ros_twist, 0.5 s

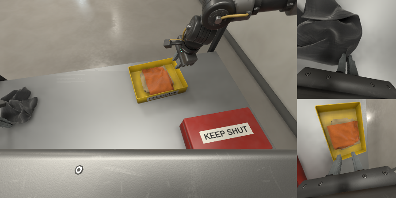R 562 -128 211, 28 16 -95, 91 26 31, 31. L 331 703 19, 4 2 -100, -89 -45 -4, 7. Base. Head 0 61. Camera 116 1 672, 48 0 -87, 0 -100 0

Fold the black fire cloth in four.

right_twist: {linear: {x: 0.000, y: 0.000, z: 0.000}, angular: {x: 0.00, y: 0.00, z: 0.00}}
right_gripper: {position: 0.031}
left_twist: {linear: {x: -0.001, y: 0.001, z: 0.024}, angular: {x: 0.00, y: 0.00, z: 0.00}}
left_gripper: {position: 0.007}
cmd_vel: {linear: {x: 0.000, y: 0.000}, angular: {z: 0.000}}
head: {pan: 0.00, tilt: 0.00}
